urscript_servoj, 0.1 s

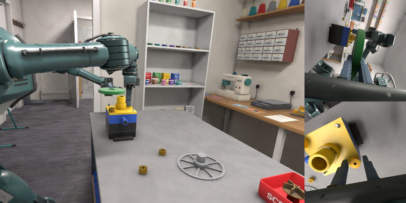R joints 98 1 -93 64 -82 91 -98, 509 46 127, 0 0 -100, 33 95 -1, 36. L joints 85 49 -119 45 16 105 155, 504 303 141, -15 -99 1, 1 0 100, 16. Torso joints 364. Base. Camera 203 -714 323, 48 85 -22, 88 -48 6
servoj([1.7040, 0.0096, -1.6272, 1.1172, -1.4258, 1.5855, -1.7049]) # right
rq_move(172) # right
servoj([1.4831, 0.8532, -2.0831, 0.7827, 0.2712, 1.8368, 2.6995]) # left
rq_move(218) # left
set_torso([0.364])
set_base([0.000, 0.000, 0.0000])

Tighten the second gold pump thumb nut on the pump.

servoj([1.6949, 0.0052, -1.6124, 1.1104, -1.4398, 1.5990, -2.0893]) # right
rq_move(255) # right
rq_move(223) # left
